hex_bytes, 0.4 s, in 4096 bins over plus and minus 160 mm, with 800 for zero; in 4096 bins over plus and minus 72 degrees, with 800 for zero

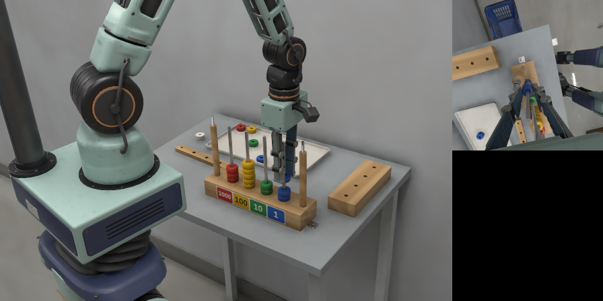R 87 657 1071, -2 100 -1, -62 -1 -78, 29. Base. Camera 781, -3 49 87, 100 7 0

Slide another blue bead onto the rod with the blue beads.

8017FE8F6800800800D4E800800800
